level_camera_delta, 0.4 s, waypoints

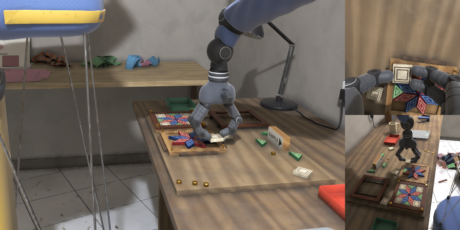R 141 432 1148, 0 100 -1, -96 0 -27, 33, tips 0 -29 159, 15 26 160, -15 26 160. Camera 497, 1 30 95, 100 -3 0

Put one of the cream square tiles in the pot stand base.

R492507513500508500485t500506498i500496498m500496499
